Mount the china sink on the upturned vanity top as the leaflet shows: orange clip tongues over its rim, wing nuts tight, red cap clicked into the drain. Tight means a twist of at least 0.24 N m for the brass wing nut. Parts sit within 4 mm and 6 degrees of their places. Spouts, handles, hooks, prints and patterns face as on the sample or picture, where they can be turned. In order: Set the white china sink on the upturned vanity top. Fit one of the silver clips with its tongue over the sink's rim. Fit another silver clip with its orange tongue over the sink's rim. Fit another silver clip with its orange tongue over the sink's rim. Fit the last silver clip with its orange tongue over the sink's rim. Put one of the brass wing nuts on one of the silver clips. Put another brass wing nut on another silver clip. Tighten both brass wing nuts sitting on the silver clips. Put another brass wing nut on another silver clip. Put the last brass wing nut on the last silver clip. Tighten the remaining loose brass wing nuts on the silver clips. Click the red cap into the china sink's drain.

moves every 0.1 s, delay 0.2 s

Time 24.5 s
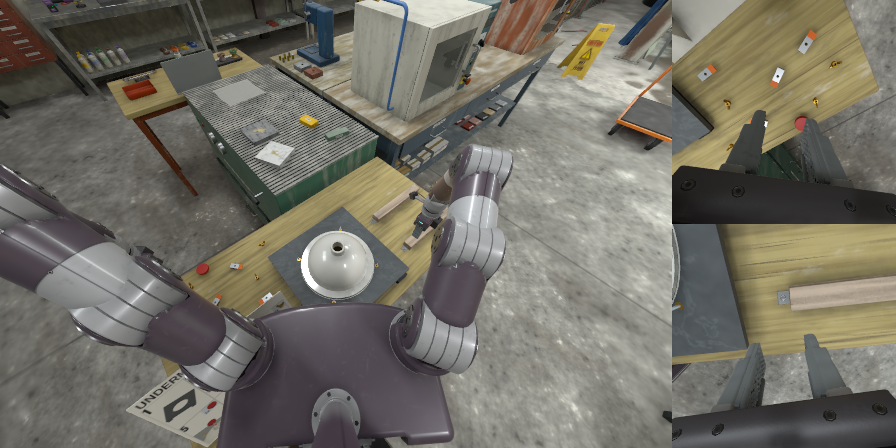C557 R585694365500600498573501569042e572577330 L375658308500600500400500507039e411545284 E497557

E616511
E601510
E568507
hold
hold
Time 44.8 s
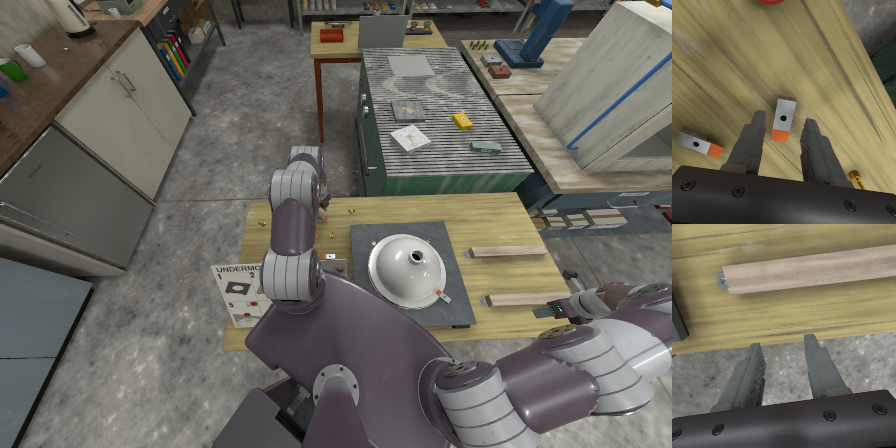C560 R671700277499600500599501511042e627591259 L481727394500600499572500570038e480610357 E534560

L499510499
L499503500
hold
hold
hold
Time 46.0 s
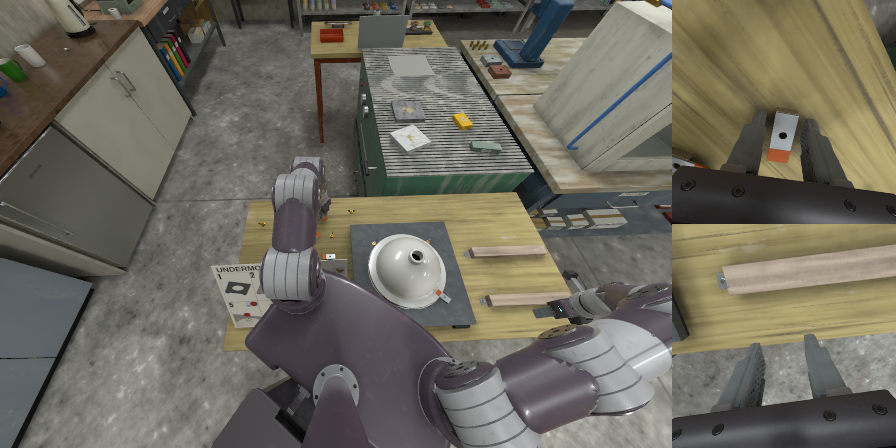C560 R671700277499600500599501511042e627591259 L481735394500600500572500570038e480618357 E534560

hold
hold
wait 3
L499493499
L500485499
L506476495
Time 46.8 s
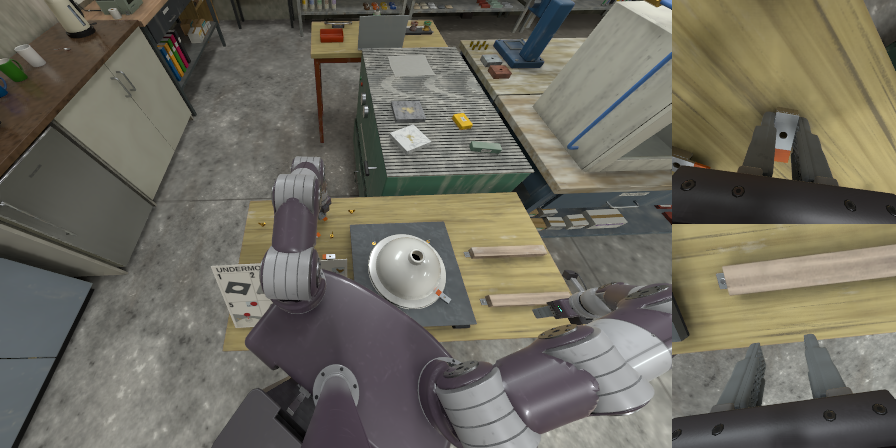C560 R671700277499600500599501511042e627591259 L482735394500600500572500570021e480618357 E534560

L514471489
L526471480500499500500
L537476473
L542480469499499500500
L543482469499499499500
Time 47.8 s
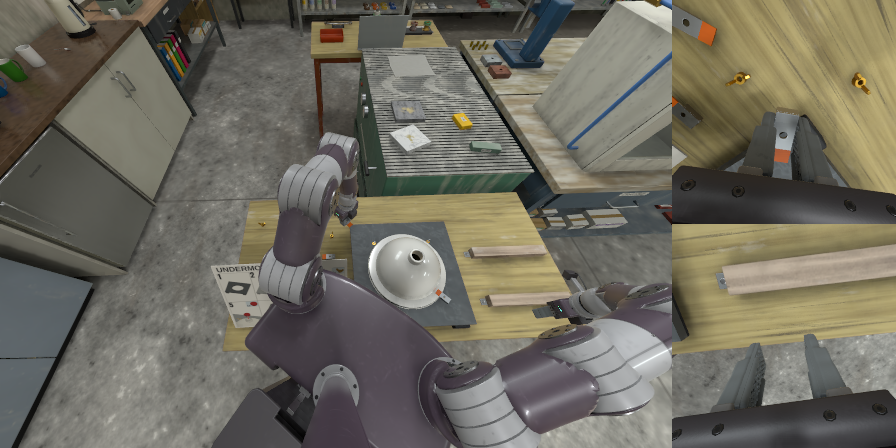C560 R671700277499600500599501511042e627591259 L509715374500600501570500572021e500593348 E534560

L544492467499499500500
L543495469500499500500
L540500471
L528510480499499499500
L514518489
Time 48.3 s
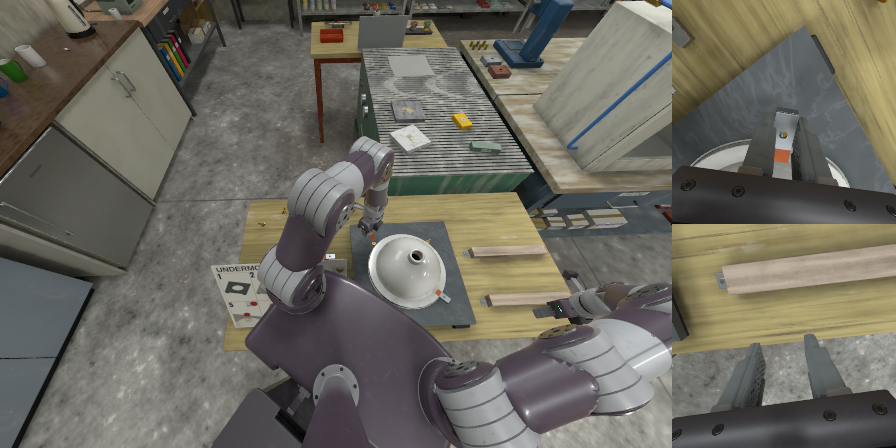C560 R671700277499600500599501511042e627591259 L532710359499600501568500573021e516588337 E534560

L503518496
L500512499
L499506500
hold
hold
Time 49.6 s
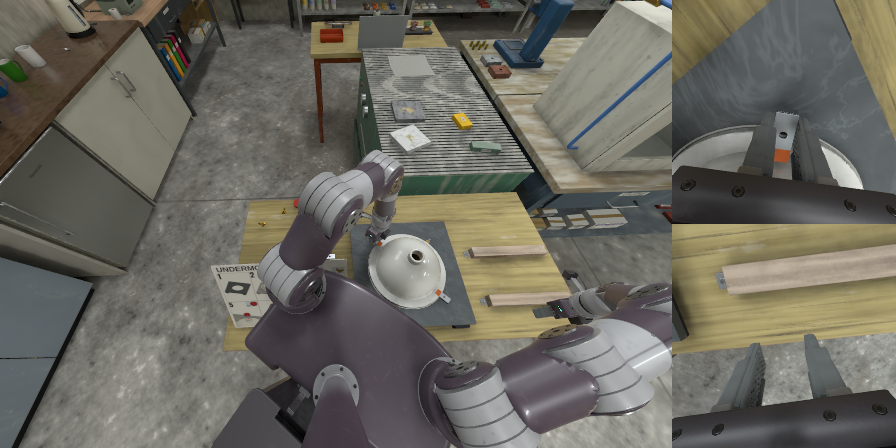C560 R671700277499600500599501511042e627591259 L540718353500600500567500574021e523595334 E534560

L499502500
L499505500
L499507500
L499509500
L499509500
L499506499
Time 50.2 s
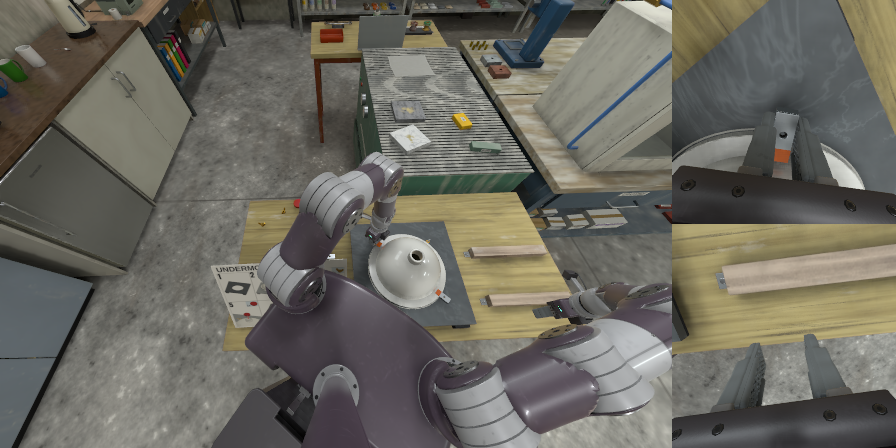C560 R671700277499600500599501511042e627591259 L540720353500600500567500574021e523597335 E534560

hold
hold
L498499500
L498499500501500500514
hold
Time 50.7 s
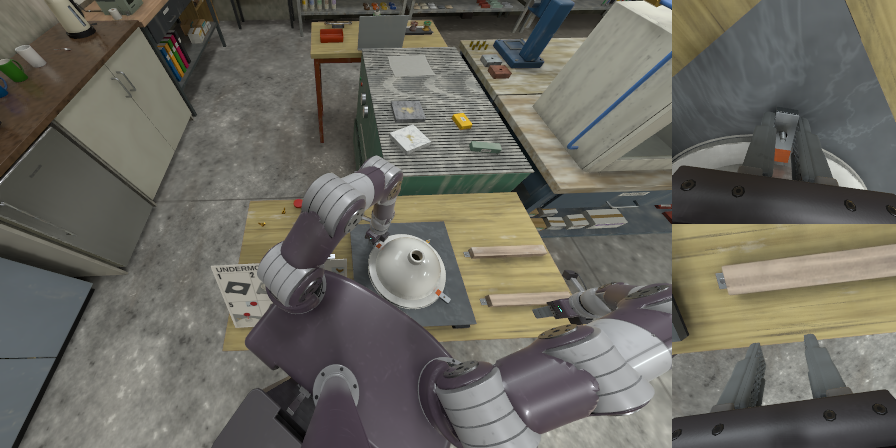C560 R671700277499600500599501511042e627591259 L540723353500600500567500574021e523599335 E534560

hold
hold
L499498500
L499493500
L498486500500500499503
L492481500499497500500
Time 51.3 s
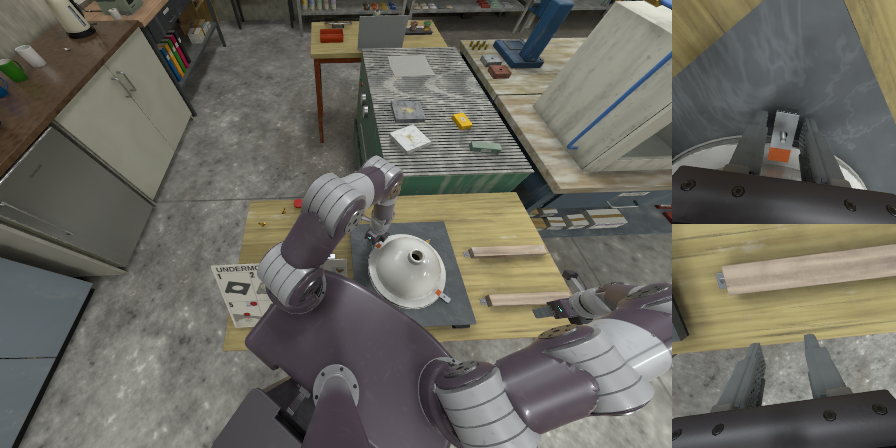C560 R671700277499600500599501511042e627591259 L540723353500600501567499574035e523599335 E534560

L484481502499493500500
L473488504500487500500
L465497505500483500500
L462502506500480500500
L461503506500480500500
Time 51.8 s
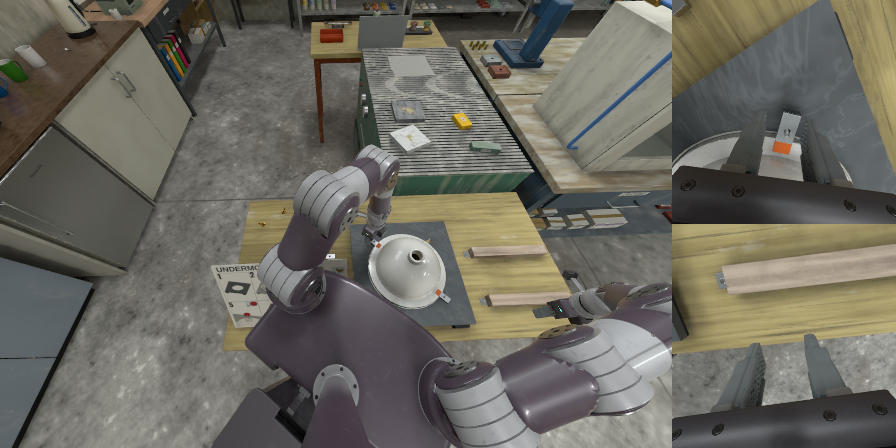C560 R671700277499600500599501511042e627591259 L534715354500600500560499580038e519591336 E534560

L461502507500480500500
L461502506500480500500
Re500501501 L461502506500481500500e473502508
L461502506500481500500
L461502506500481501500
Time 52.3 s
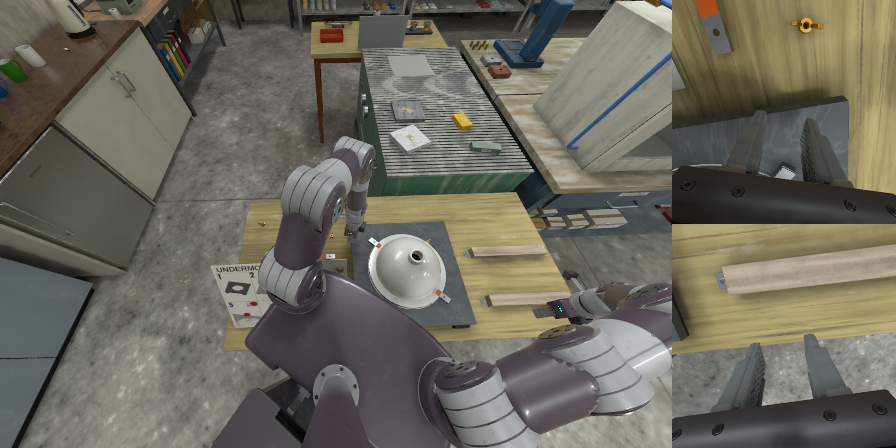C560 R671700277499600500599501511042e627591259 L515716357501600500528500596038e506591342 E534560

L461502506500480501500
L461502506500480500500
L461502507500480500500
L461502506500481500500
L462503505500481500500
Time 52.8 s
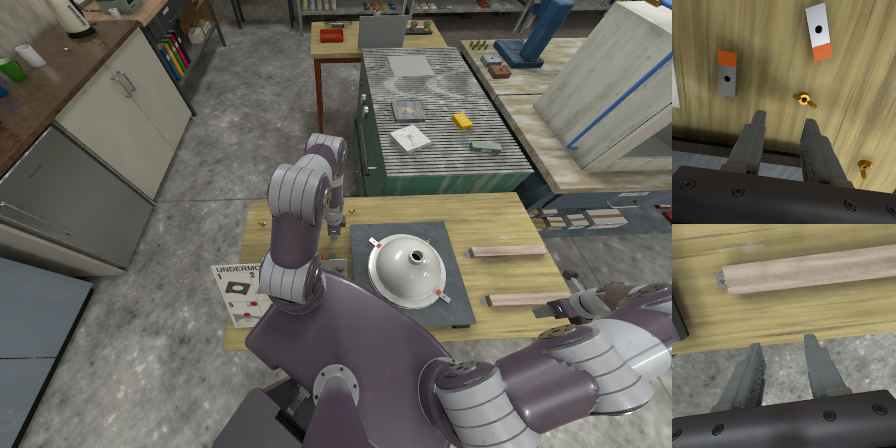C560 R671700277499600500599501511042e627591259 L497718360500600500496500600038e491592346 E534560

L463503505500481501500
L465502505500482501500
L473501504501487500500
L483501502501492500500
L492500500500496501500
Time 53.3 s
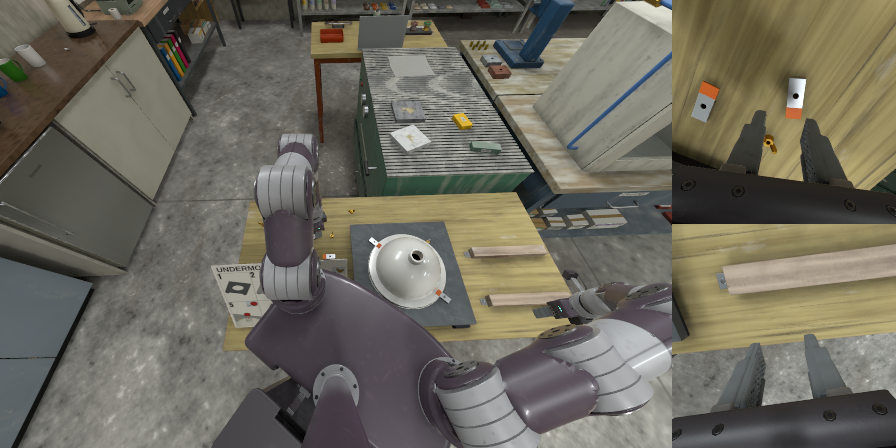C560 R671700277499600500599501511042e627591259 L477719364500600500460500592038e476593349 E534560

hold
L499499500500500500500
hold
hold
hold
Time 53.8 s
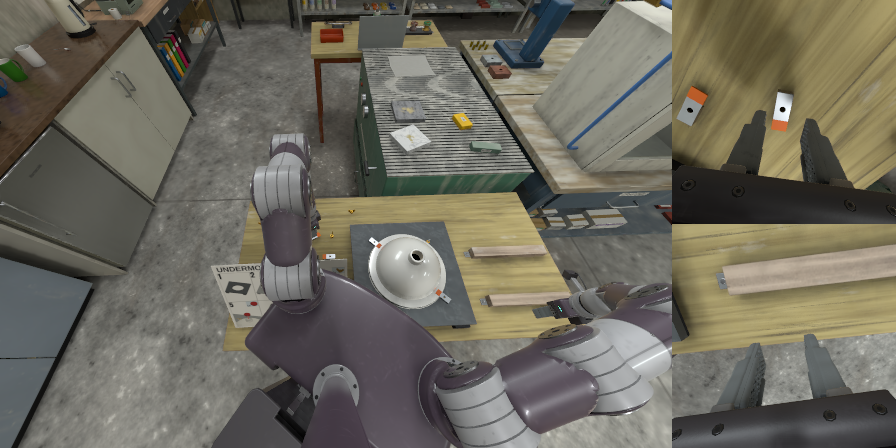C560 R671700277499600500599501511042e627591259 L472719365500600500453500588038e473593349 E534560

hold
hold
L501499499
hold
hold
hold
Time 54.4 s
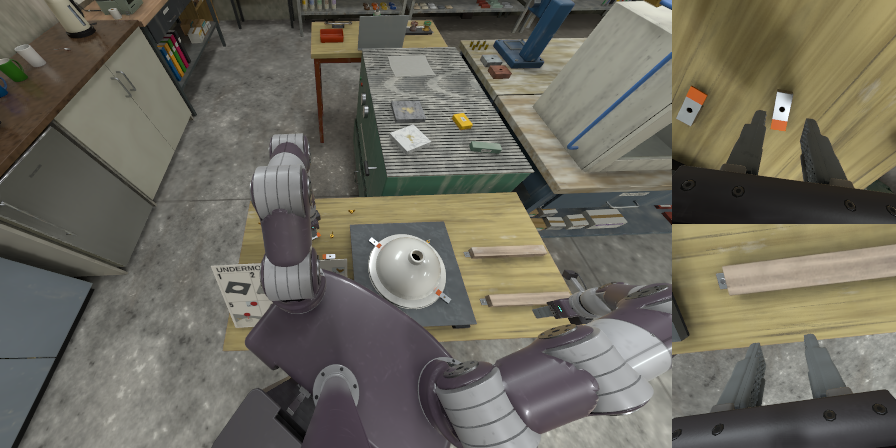C560 R671700277499600500599501511042e627591259 L472719365500600500453500588038e473593349 E534560

L499504499
L500509499
L500516499
L500521499
L499525499
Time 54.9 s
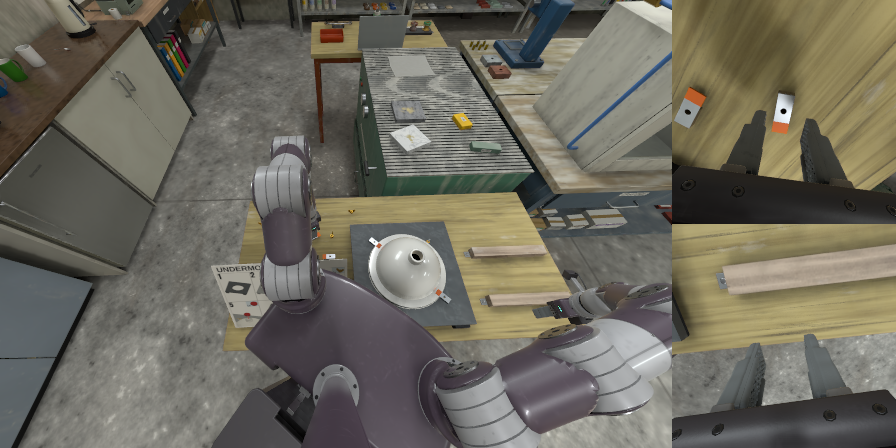C560 R671700277499600500599501511042e627591259 L473722365500600500453500588038e473595350 E534560

L499524499
L499519499
L500514499
L500507499
hold
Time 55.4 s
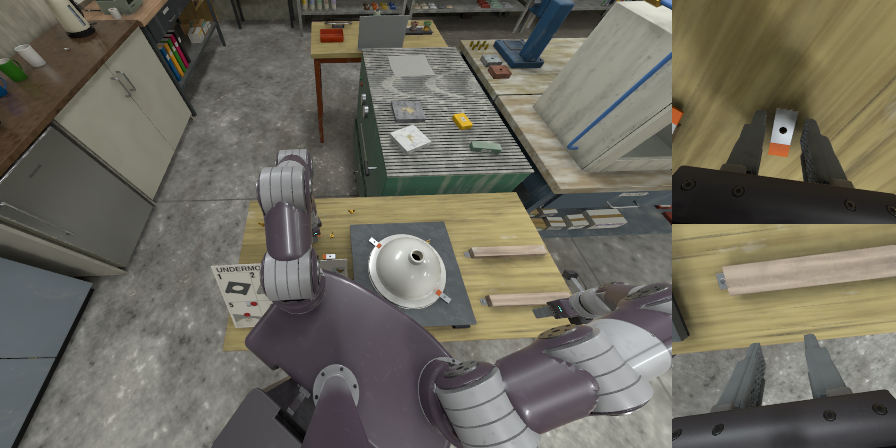C560 R671700277499600500599501511042e627591259 L473734364500600500453500588038e473606351 E534560

hold
L499500499500500500462
L499500499
hold
hold
hold
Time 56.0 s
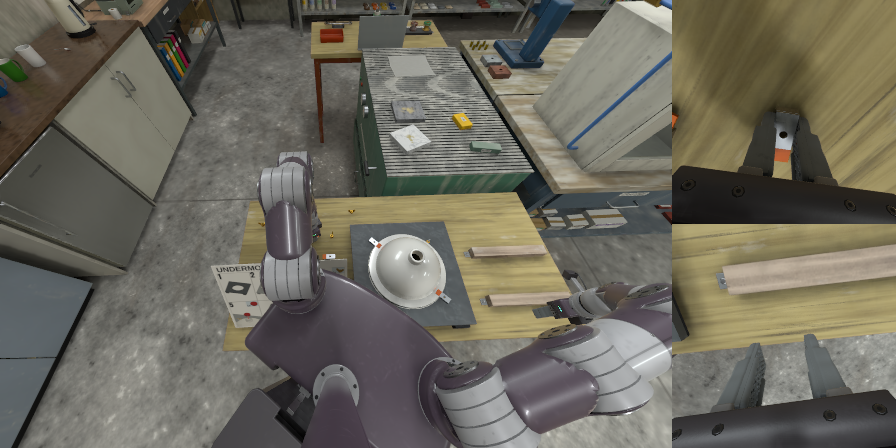C560 R671700277499600500599501511042e627591259 L473735364500600500453500588021e473609351 E534560

hold
L499492499
L501483499
L507471499
L514461498500498500500
L524455498500497500500
L532454498500496500500
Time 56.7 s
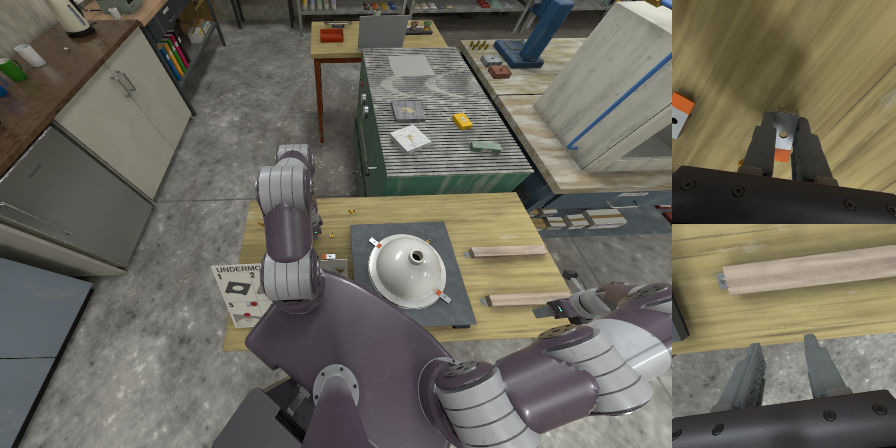C560 R671700277499600500599501511042e628591259 L475727364500600501452499588021e474602351 E534560

L538456496499496500500
L540459494499496499500
L543463491499496499500
L545465489499496499500
L546468486499496499500
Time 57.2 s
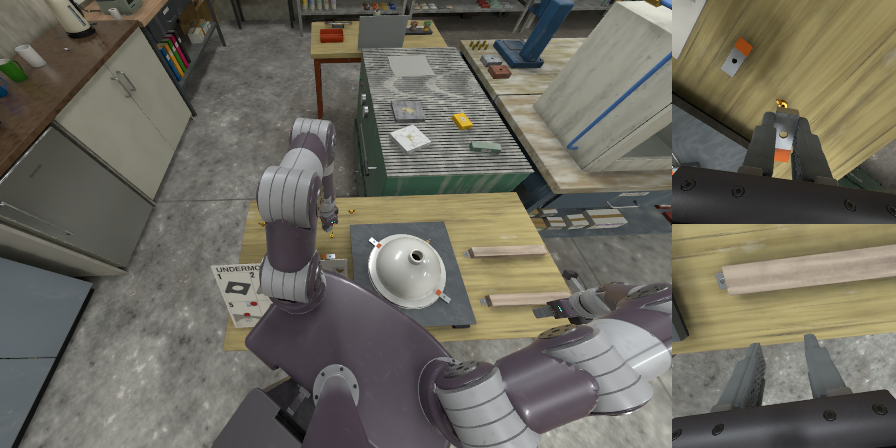C560 R671700277499600500599501511042e627591259 L492704363500600501446499584021e487581345 E534560

L547471482499496499500
L547474476500496499500
L546477472500496499500
L543483466499496499500
L540488462499496499500e523491471
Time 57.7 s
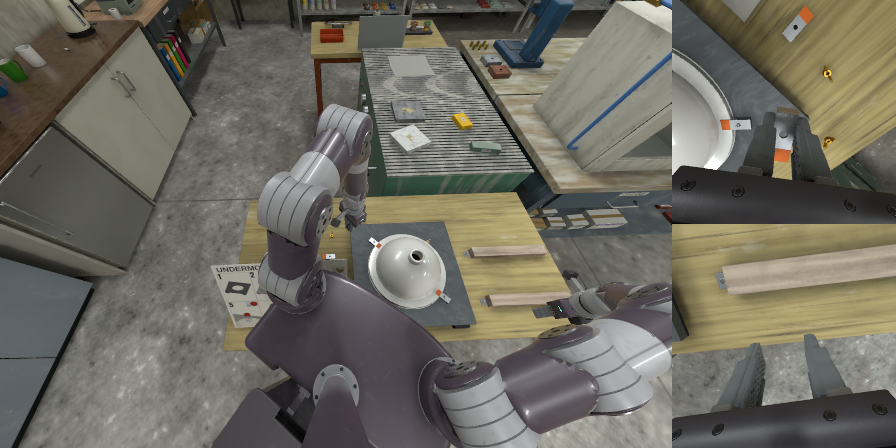C560 R671700277499600500599501511042e627591259 L516689354500600502440499580021e502567333 E534560

L535494457499496499500e522495470
L531499452499496499500e522498471
L525505449499496499500e523502472
Re501501500 L521511448499496499500e522507472
L515517447499496499500
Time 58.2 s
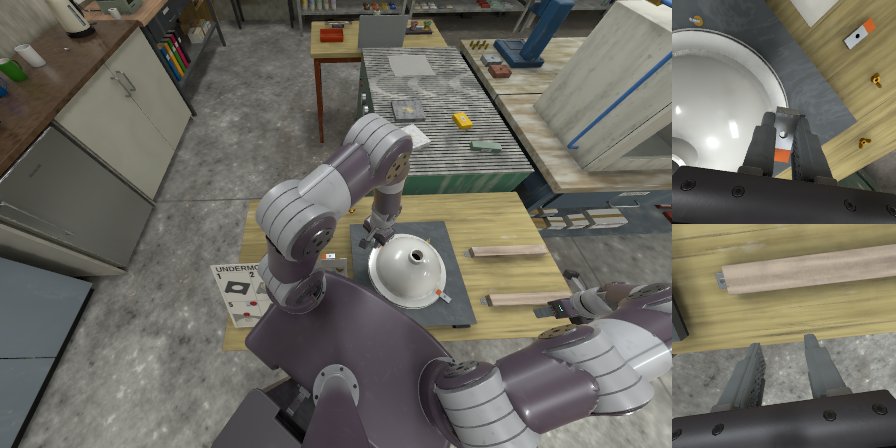C560 R671700277499600500599501511042e627591259 L535685333500600502435499576021e514562317 E534560

L511521447499496499500
L507527449499496499500
L504531452499496500500
L501534457498496499500e525531475
L500536462499497499500e530531477
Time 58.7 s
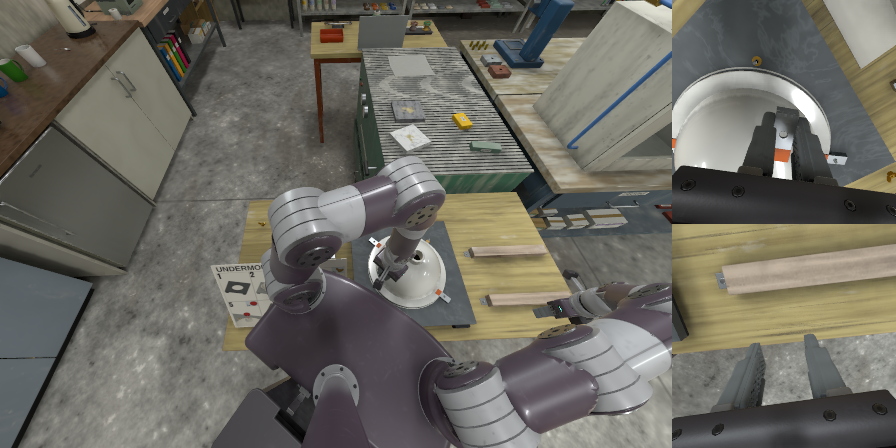C560 R671700277499600500599501511042e627591260 L542696307500600501429499571021e526569302 E534560

Re501501499 L498536473500498499500e526533482
L498534484
L499526493500499499500
L498517497
L498508499
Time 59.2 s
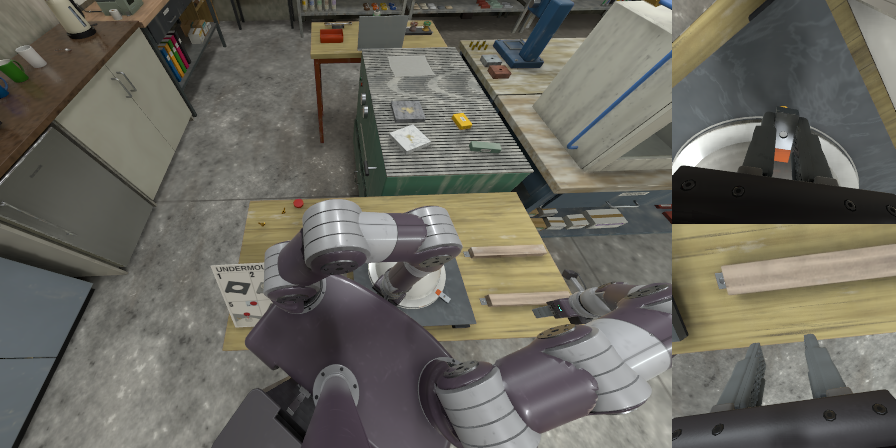C560 R671700277499600500599501511042e627591260 L542715293500600501427499568021e537586292 E534560

L498503500500500500500
hold
L500499500
hold
L499500499
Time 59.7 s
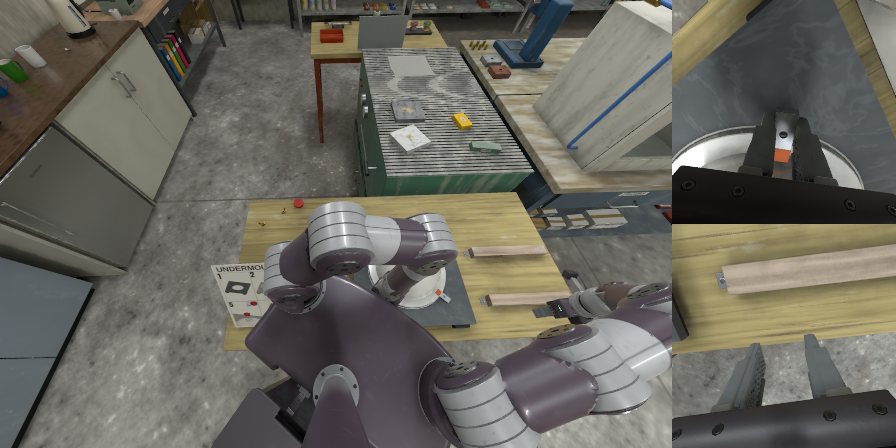C560 R671700277499600500599501511042e627591260 L542718292500600500426500567021e538590291 E534560

L498502499
L498504499
L499506500
L499508500
L499510500
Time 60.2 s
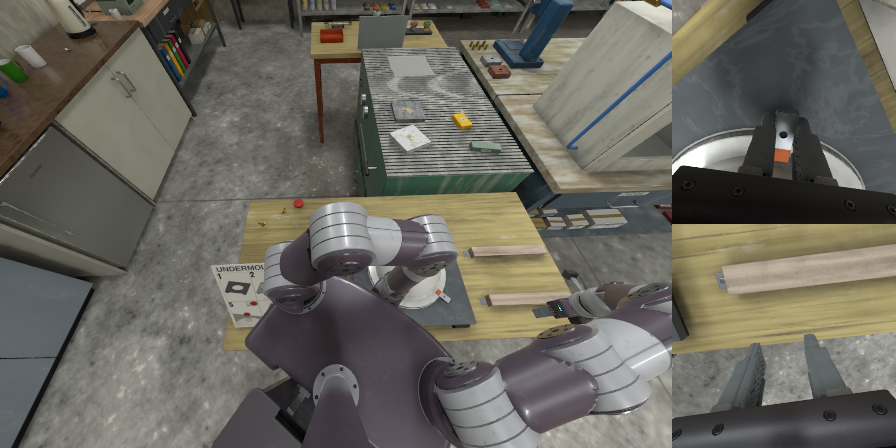C560 R671700277499600500599501511042e627591260 L542719292500600501426500567021e538591291 E534560

L499509499
hold
hold
L499499500500500500514
hold
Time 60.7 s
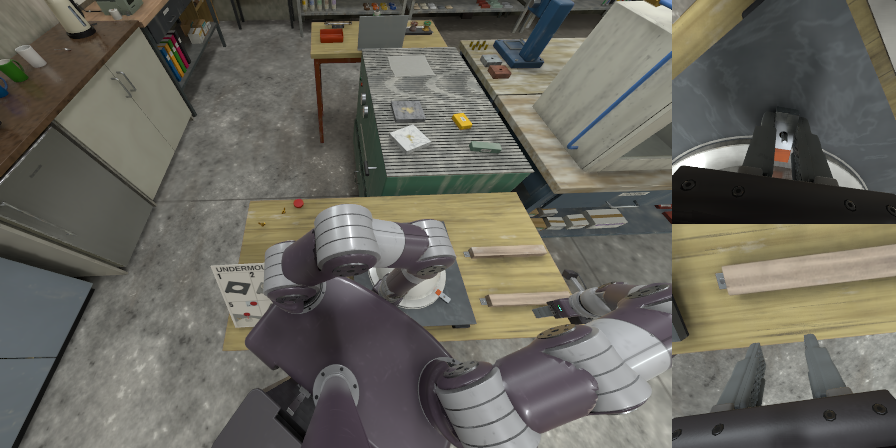C560 R671700277499600500599501511042e627591260 L542723292500600501426500567021e539595291 E534560

hold
hold
hold
L498494500
L499487500500500500503
L499476504500502500500
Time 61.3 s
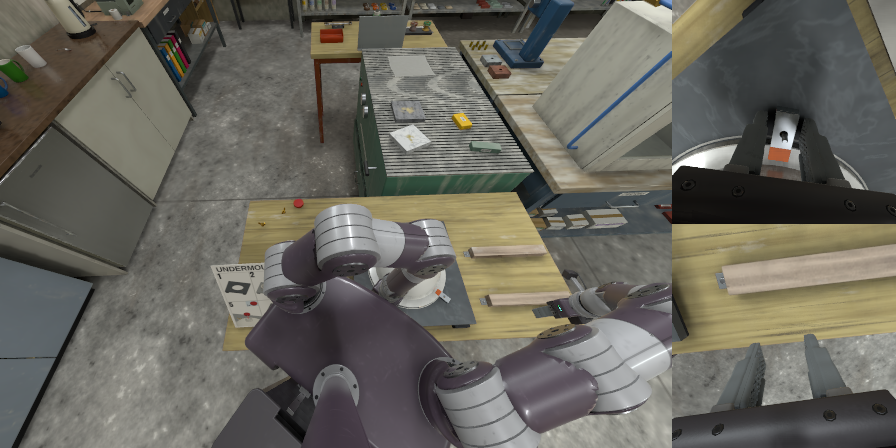C560 R671700277499600500599501511042e627591260 L542723292500600501426500567035e539595291 E534560

Re500502500 L500465512500504500500e497467511
Re500502499 L500459523500507500500e494461521
L500459532499510500500e485461526
L498463540500512500500e476467528
Re500502500 L496467546500513500500e476472531
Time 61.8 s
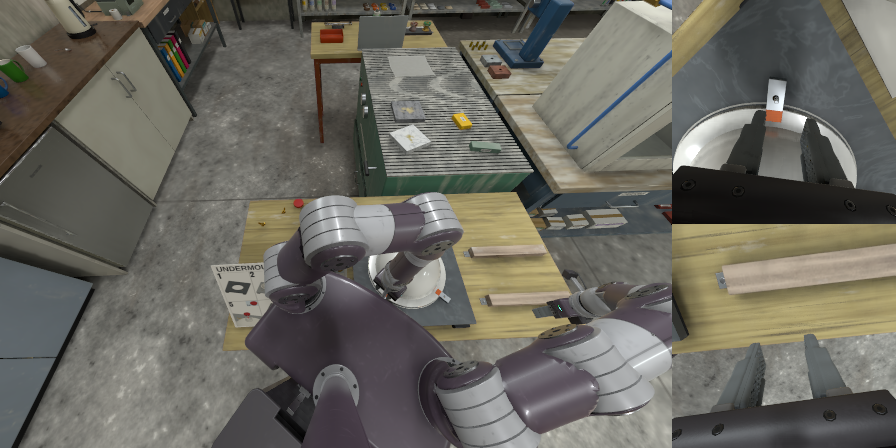C560 R671700277499600500599501511042e627591260 L543709297500600500430500571038e537582296 E534560

L490472549500513501500
L486477550500513501500
L478485549501513500500
L471492546501512500500
L462501540501512501500
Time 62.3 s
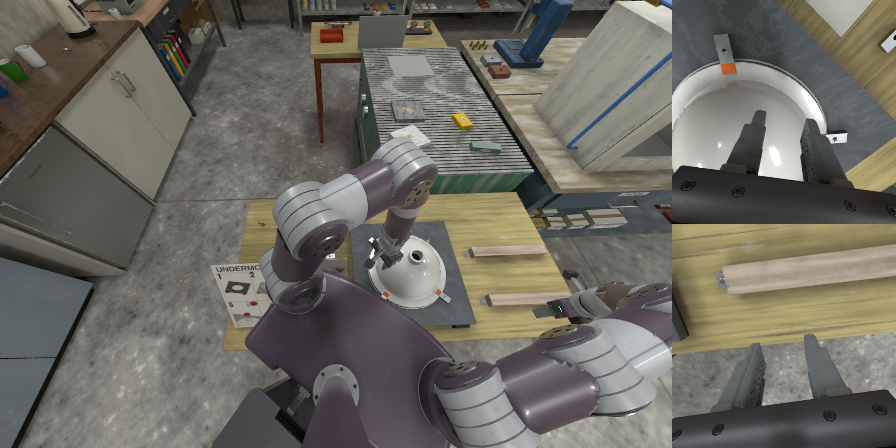C560 R671700277499600500599501511042e627591260 L539692323500600499449501586038e525568312 E534560

L455510533501513501500
L451518524500513500500
Re501501500 L450524516500512500500e471521524
L451529510501513500500
L452533504501513500500
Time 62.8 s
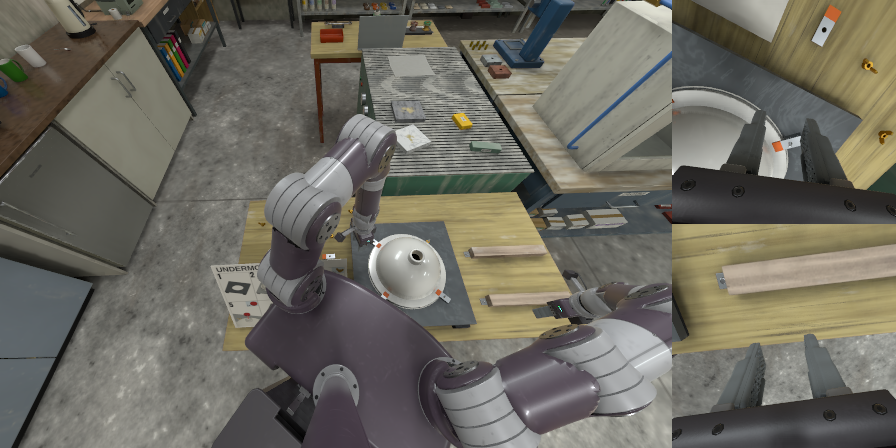C560 R671700277499600500599501511042e627591259 L521695339500600499467501595038e512569328 E534560

L457536500500512500500e477535529
Re501501501 L462538500500512500500e476538523
L471533499501510500500
L480523497501506500500
L489512498501503501500
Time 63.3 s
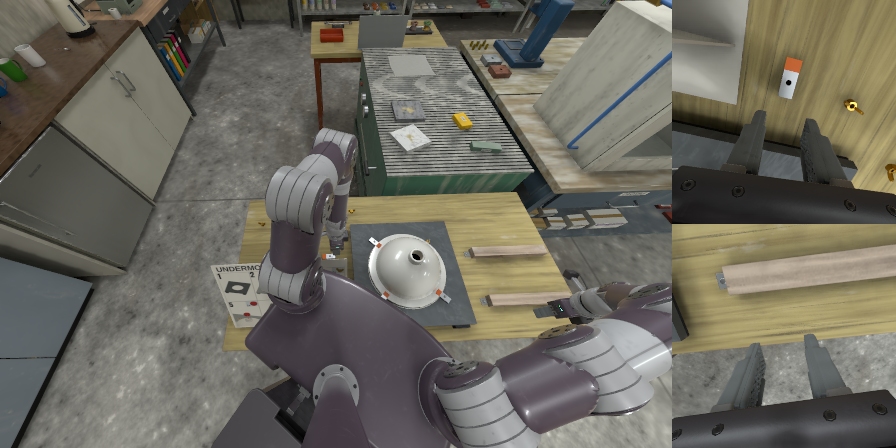C560 R671700277499600500599501511042e627591259 L497714341500600499491501600038e498585341 E534560

hold
hold
hold
L499504500
L499509500
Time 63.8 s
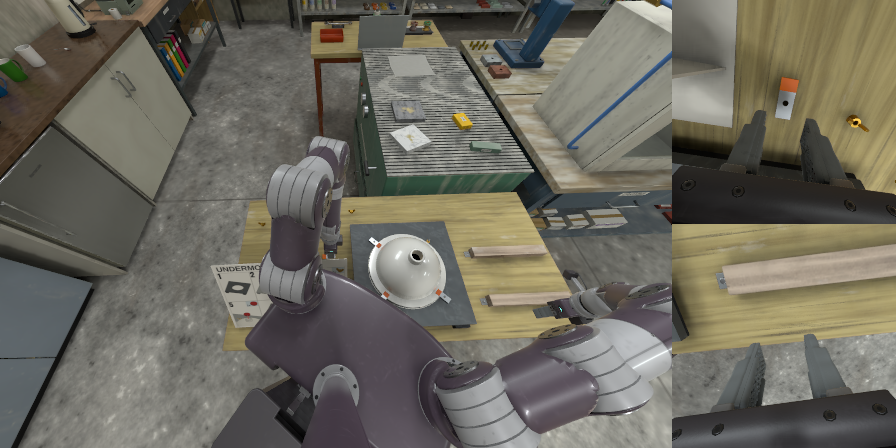C560 R671700277499600500599501511042e627591259 L494719341500600500495500600038e494591343 E534560

L499516500
L499521500
L499524499
L499524499
L499520499
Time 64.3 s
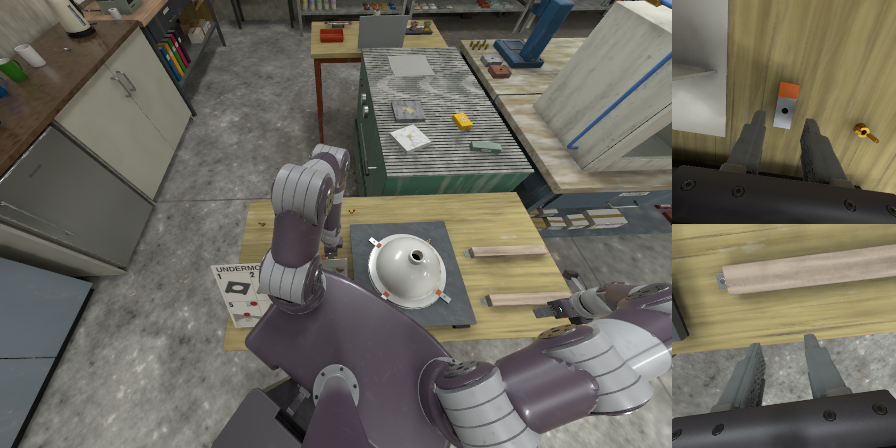C560 R671700277499600500599501511042e627591259 L494725341500600500495500600038e495598345 E534560

L499514500
L499507500
hold
hold
hold
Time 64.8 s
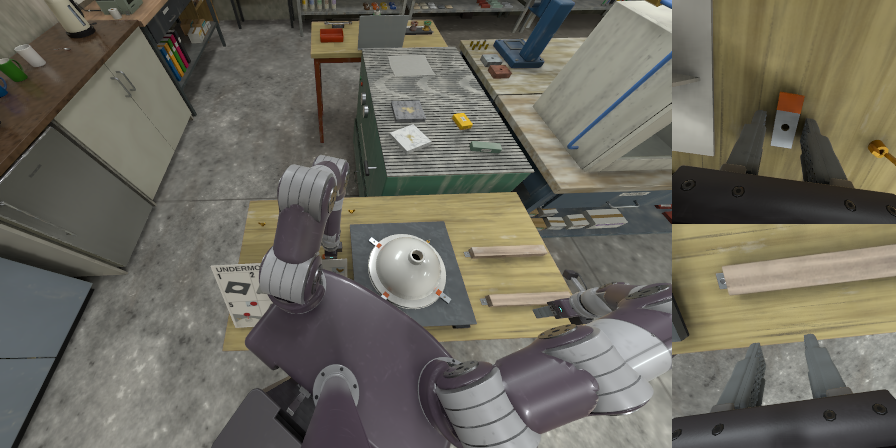C560 R671700277499600500599501511042e627591259 L494735341500600500495500600038e495607345 E534560

L499499499500500499462
hold
hold
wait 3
L499493500
L501486500500499500500
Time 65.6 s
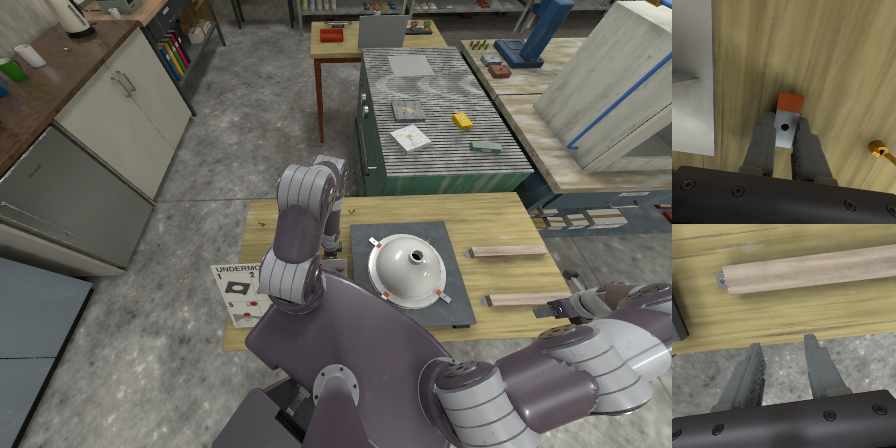C560 R671700277499600500599501511042e627591259 L494735341500600500495500600021e495607346 E534560

L507477501500497500500
L516472502500495500500
L529471505500492500500
L541474507500488500500
L548476508500486500500
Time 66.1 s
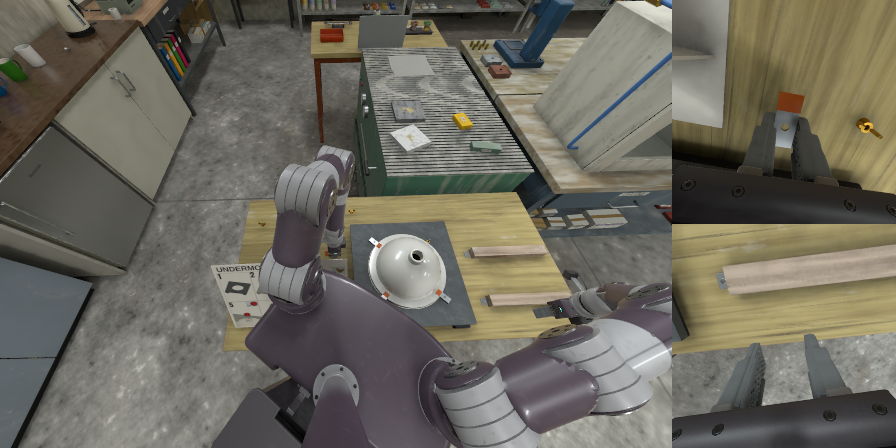C560 R671700277499600500599501511042e627591259 L499725342500600500489500599021e498599344 E534560

L549477508499486500500
L548476508499486499500e527482484
L548476508500486499500e523484482
L549476509500485500500e521486482
L548476509500485500500e519489486
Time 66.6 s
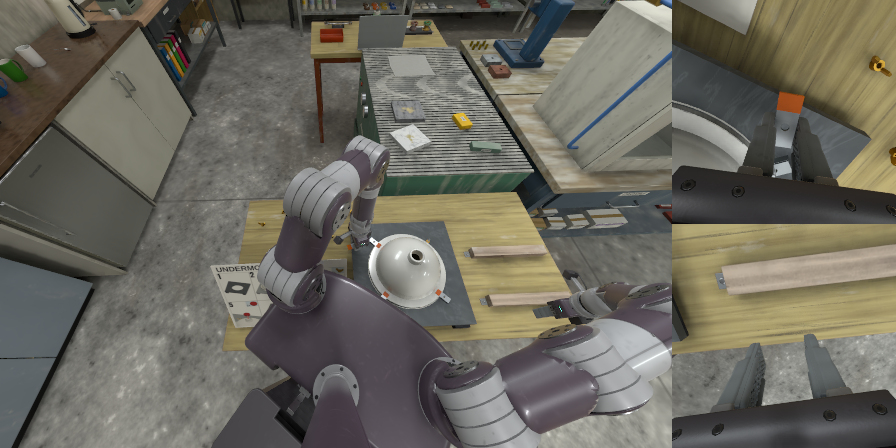C560 R671700277499600500599501511042e627591259 L523713346500600500466500594021e514587337 E534560

L548476508500486499500e518490488
L548476508500486499500e517492490
L548476508500486500500e518496491
L547476508500486500500e517498493
L545478508500487499500
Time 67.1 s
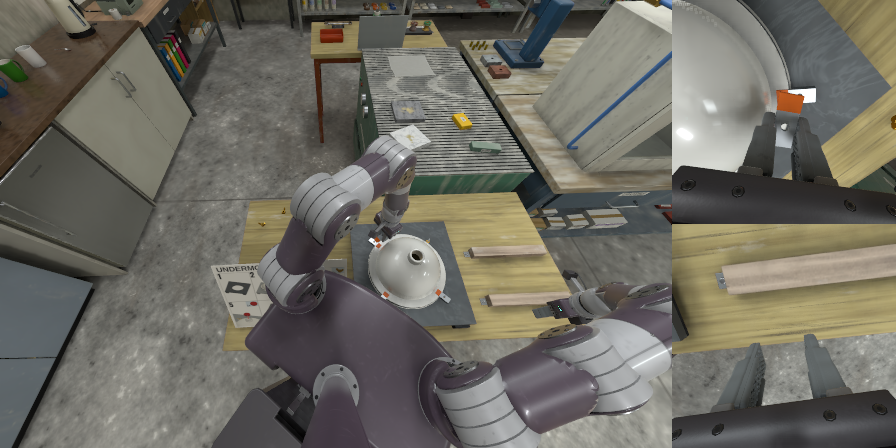C560 R671700277499600500599501511042e627591259 L548701350500600500443499582021e524581329 E534560

L541480507500488499500
L531484505500491499500
L519489503500494499500
L508495502
hold
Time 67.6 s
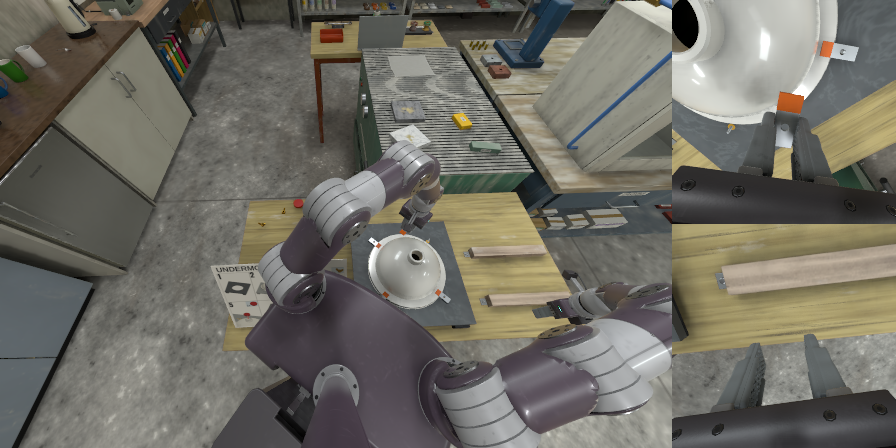C560 R671701277499600500599501511042e627591259 L569691353500600500427500569021e531581325 E534560

hold
hold
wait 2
L497499500
hold
hold
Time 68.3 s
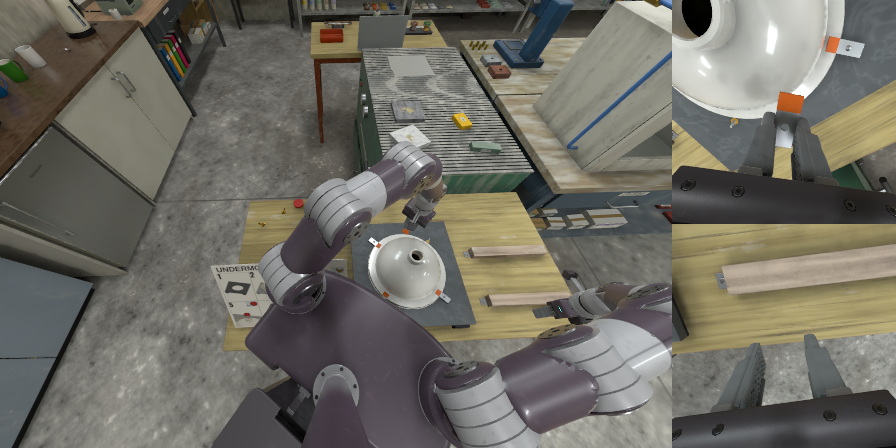C560 R671701277499600500599501511042e627591259 L570690354500600500426500568021e532581325 E534560

hold
B503497500
B510487500
B520474499
B529464499
L507500499500499501500 B534458499
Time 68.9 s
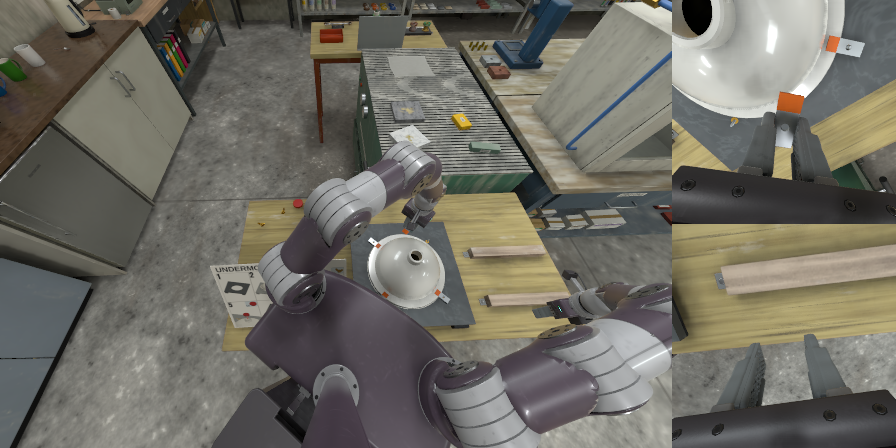C560 R671700277499600500599501511042e629591260 L571690354500600500426500568021e535581326 E534560

B534458499
B528464499
B519476500
B508490500
L490497499
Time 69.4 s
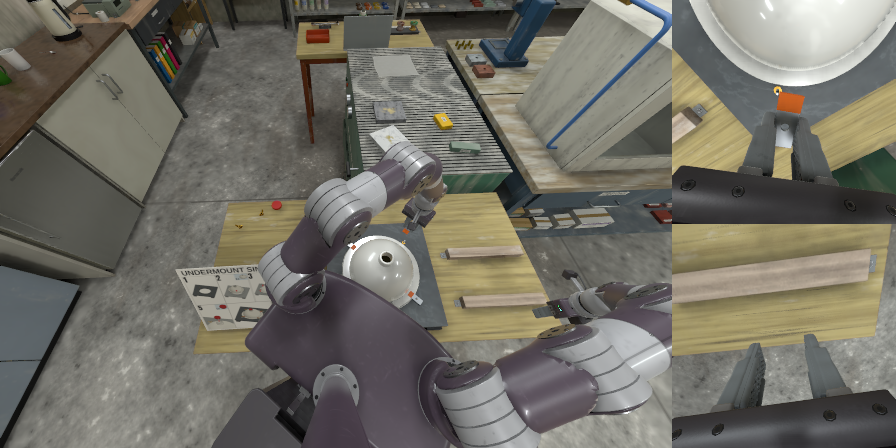C561 R669702277498600500599502511042e624592259 L569691354499600500426499567021e529581325 E534560

hold
hold
hold
hold
hold
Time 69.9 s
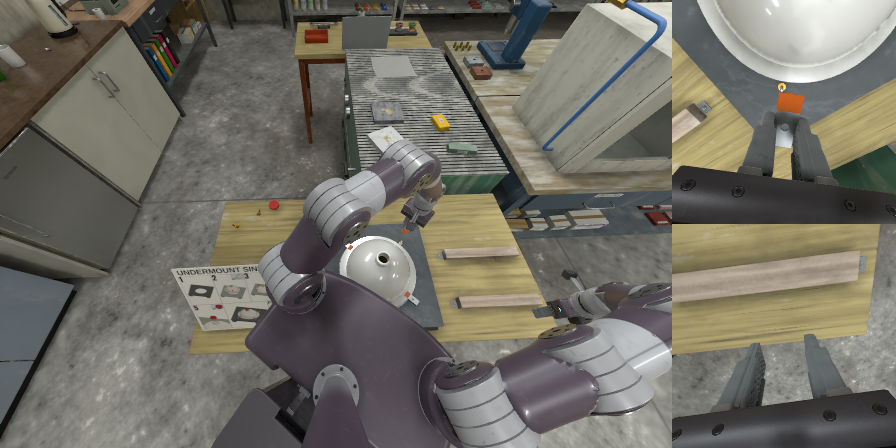C560 R672699277500600500599500511042e629591259 L571690354501600500426500567021e534581325 E534560

hold
hold
hold
hold
L500505500
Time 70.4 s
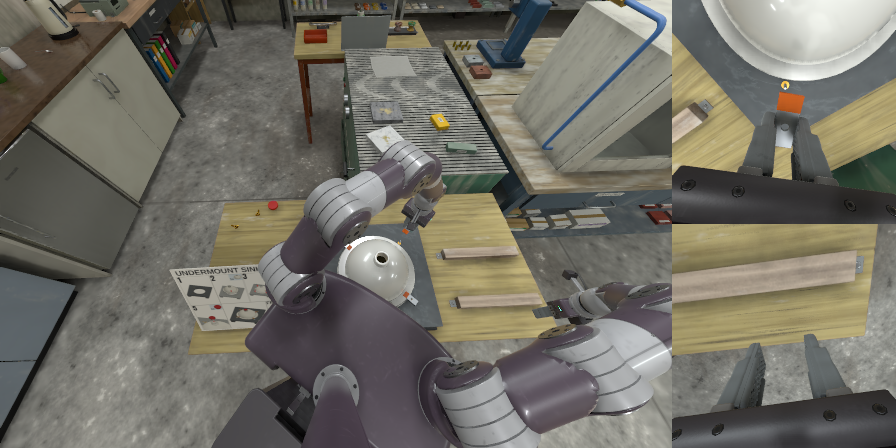C560 R671700277499600500599501511042e627591259 L570690354500600500426500567021e532581325 E534560

L499512499
L498526499
L497538499
L497543499
L497541499
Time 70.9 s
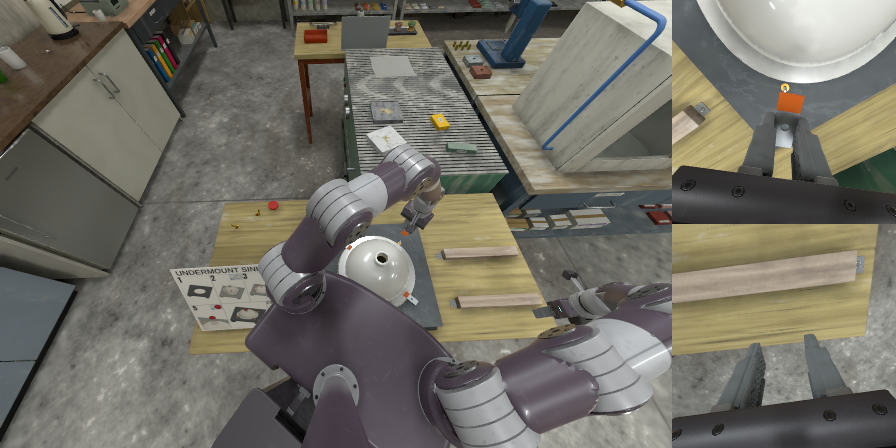C560 R671701277499600500599501511042e627591259 L570696354500600500426500567021e533585326 E534560

L498534499
L498525499
L498516499
L499509500
L499503500
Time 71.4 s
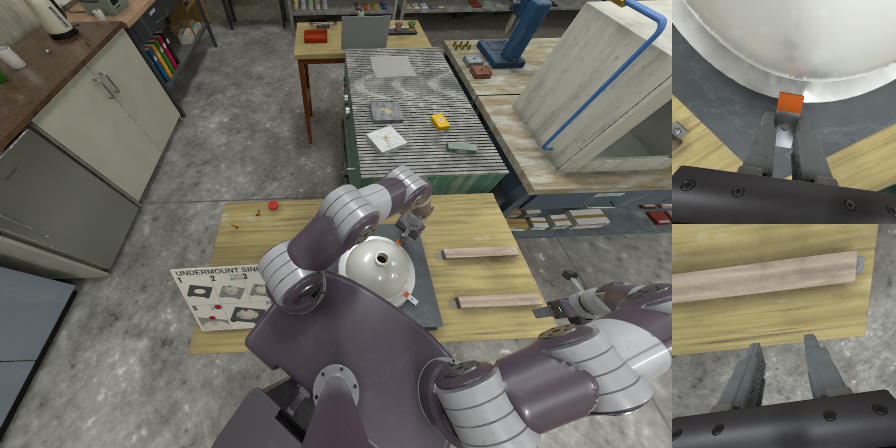C560 R671701277499600500599501511042e627591259 L569715353500600500426500567021e536601328 E534560

hold
hold
L499500499
L499502499
L499505500
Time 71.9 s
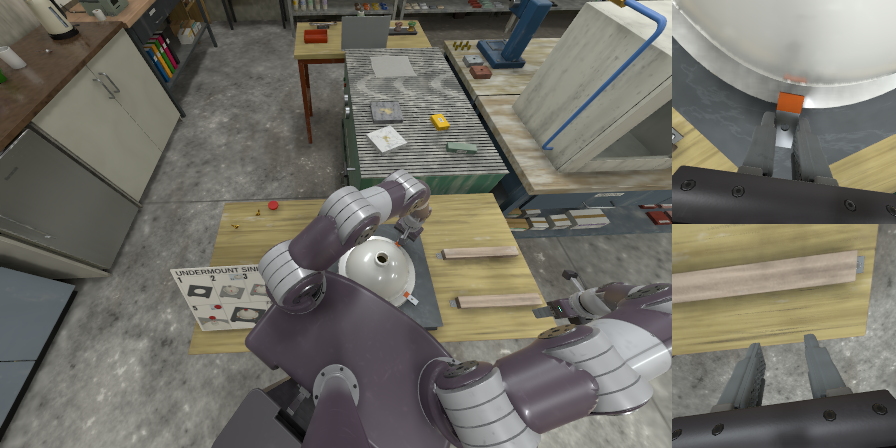C560 R671701277499600500599501511042e627591259 L569718353500600500426500567021e536604328 E534560

L499506500
L499509500
L499510499
L499506500
L498502499
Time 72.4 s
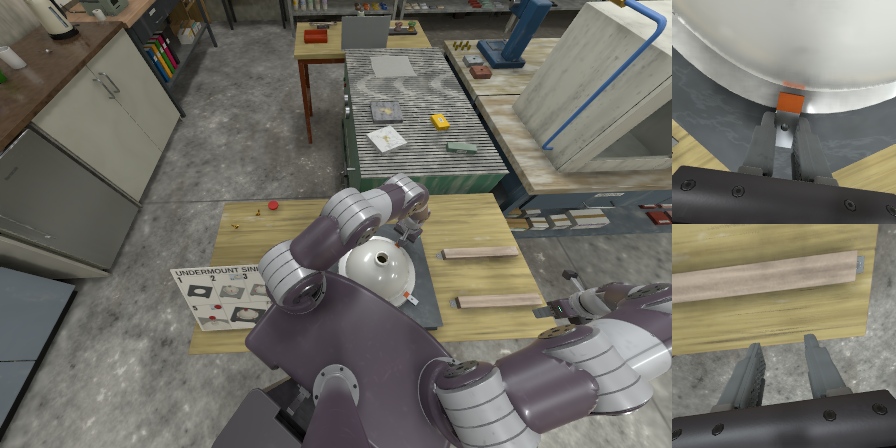C560 R671700277499600500599501511042e627591259 L570722353500600500426500567021e536607329 E534560

hold
hold
L498500499500500500514
hold
hold
hold
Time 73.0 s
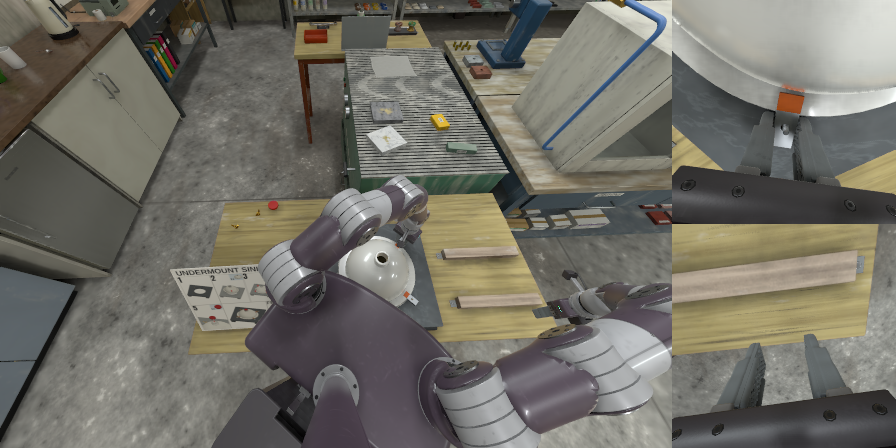C560 R671701277499600500599501511042e627591259 L570723353500600500426500567035e537609329 E534560

R499498500500496500500 L499495500
R499498500500489500500 L499489500
R498499500500484500500 L494482503500500500496
R498499499500482500500 L487477506499499500500
R498498499500481500500 L474479512499496500500
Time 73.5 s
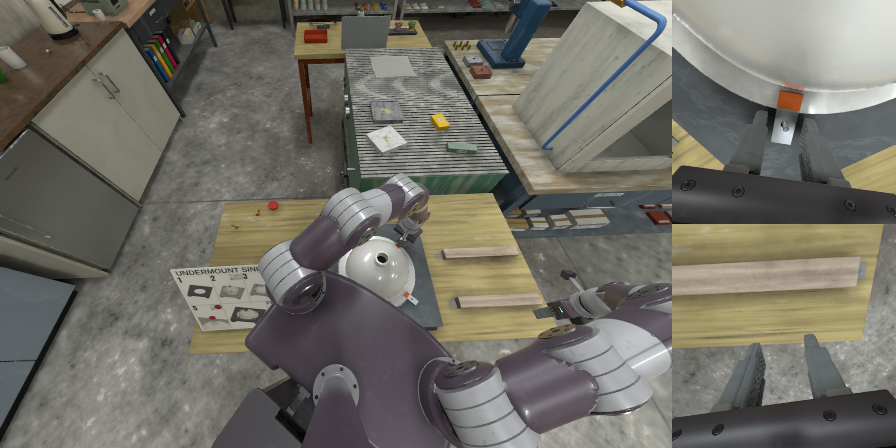C560 R671700277499600500598501521042e627591259 L569720353500600500426500567032e536607328 E534560

R498498500500481499500 L460486517500494500500
R498499500500482499500 L451493519500493500500
R498499500500482500500 L447497517500493500500
R499498500500482500500 L446498514500493500500
R499499500501482500500 L445499510500493501500
